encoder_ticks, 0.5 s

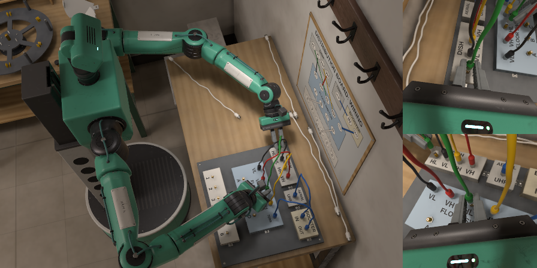R joints 93 88 -106 111 95 -30 -13, 581 -451 66, 65 37 -66, 50 -87 0, 13. L joints 84 -9 -92 47 121 -48 -49, 684 -288 74, -1 -75 -66, -100 0 1, 14. Torso joints 600. Base. Camera 339 -1004 1542, 4 50 -87, 97 -22 -9
3110,3053,843,3311,3133,1703,1900,13,3004,1942,1002,2578,3427,1506,1491,14,600,0,0,2048

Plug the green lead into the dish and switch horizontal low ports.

3110,3053,843,3311,3133,1703,1900,0,3004,1942,1002,2578,3427,1506,1491,0,600,0,0,2048
